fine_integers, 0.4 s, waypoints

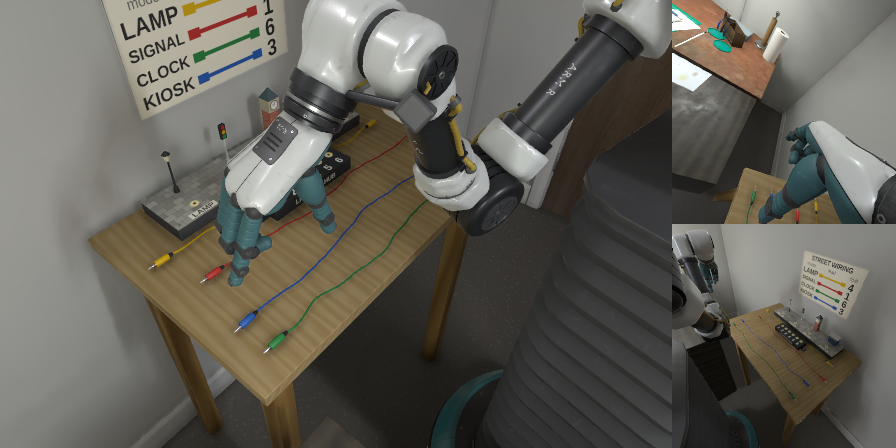R 491 -268 268, 0 0 -100, 100 0 0, 80, tips 15 -12 123, 17 105 124, 5 61 109, -12 64 114, -26 76 110. Base. Camera 657 44 633, -44 -58 -69, -79 61 -1
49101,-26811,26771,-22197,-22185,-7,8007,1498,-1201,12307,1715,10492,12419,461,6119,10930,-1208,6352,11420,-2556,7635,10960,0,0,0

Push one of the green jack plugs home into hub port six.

49086,-26821,26775,-22207,-22196,-4,7179,1492,-1200,12307,1540,10565,12420,626,4382,7440,-1051,4023,6691,-2132,3853,6132,-1,7,7
